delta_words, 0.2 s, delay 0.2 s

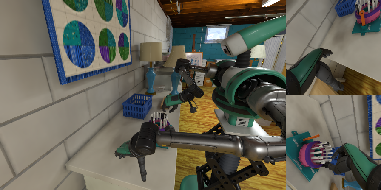R 151 367 729, -8 84 53, -99 -12 5, 8, tips 15 31 124, 15 64 125, 6 44 71, -10 41 64, -21 39 58. L -36 412 370, -1 100 -1, 56 -1 -83, 96, tips 15 17 120, 21 -111 122, 4 -112 123, -12 -112 118, -28 -109 99. Base. Camera 548, 0 34 94, 100 1 0

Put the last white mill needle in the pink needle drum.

R right 0 tipaway 0 open 16t499486502i498516502m500500501r500500501l500500501 L right 0t500500500m501500500r500500500l500500500 B500500500
